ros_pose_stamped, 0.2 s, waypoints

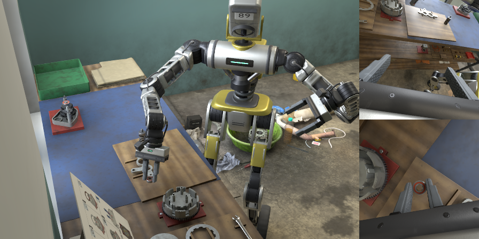R 667 -210 914, 38 -1 -93, -4 -100 0, 27. L 397 257 1070, 24 -79 -57, -91 -39 16, 110. Base. Camera 1705 242 1864, -81 -26 -53, -30 95 -2
right_pose: {position: {x: 0.6670, y: -0.2101, z: 0.9141}, orientation: {x: 0.981, y: -0.018, z: 0.192, w: 0.001}}
right_gripper: {position: 0.0269}
left_pose: {position: {x: 0.3973, y: 0.2567, z: 1.0701}, orientation: {x: 0.761, y: -0.455, z: 0.343, w: 0.311}}
left_gripper: {position: 0.1100}
base: {forward: 0.0000, left: 0.0000, turn_left: 0.000}

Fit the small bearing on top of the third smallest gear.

right_pose: {position: {x: 0.6403, y: -0.2534, z: 0.9350}, orientation: {x: 0.981, y: -0.013, z: 0.192, w: 0.002}}
right_gripper: {position: 0.0000}
left_pose: {position: {x: 0.3965, y: 0.2561, z: 1.0703}, orientation: {x: 0.761, y: -0.455, z: 0.343, w: 0.311}}
